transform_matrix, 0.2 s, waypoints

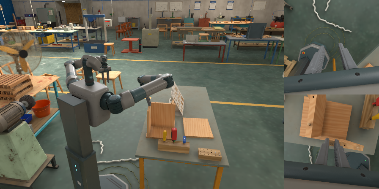R 589 -146 318, 13 -23 -96, -87 -50 0, 16. L 557 420 416, 0 0 -100, 96 -26 0, 42. Base. Camera -733 -1131 1220, 70 57 -44, 63 -78 -1
right matrix: 0.484 -0.865 0.132 0.589 -0.835 -0.502 -0.228 -0.146 0.264 0.000 -0.965 0.318; gripper: 0.016
left matrix: 0.264 0.965 -0.004 0.557 0.965 -0.264 -0.003 0.420 -0.004 -0.004 -1.000 0.416; gripper: 0.042
base: 0.000 0.000 0.000

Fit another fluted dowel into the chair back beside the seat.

right matrix: 0.483 -0.866 0.130 0.587 -0.837 -0.500 -0.222 -0.144 0.257 -0.002 -0.966 0.337
left matrix: 0.272 0.962 -0.002 0.557 0.962 -0.272 0.002 0.419 0.002 -0.002 -1.000 0.416
